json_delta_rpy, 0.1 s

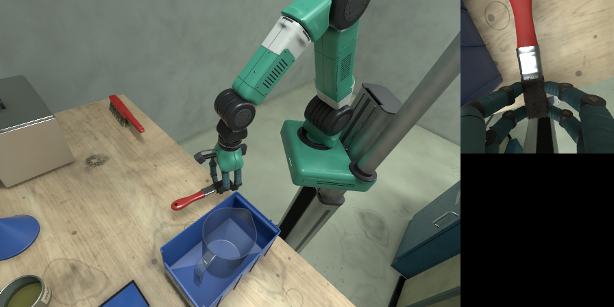R 397 228 977, -3 4 -100, 43 -90 -5, 21, tips 18 -23 146, 18 15 145, -18 19 146, -18 -19 146. Camera 458 662 1516, -11 -72 -69, -99 0 15

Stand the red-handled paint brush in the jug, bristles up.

{"arm": {"position": {"x": 0.1, "y": 3.8, "z": 15.7}, "rotation": {"roll": 0.2, "pitch": 2.6, "yaw": -2.7}, "grip": 0.05}}
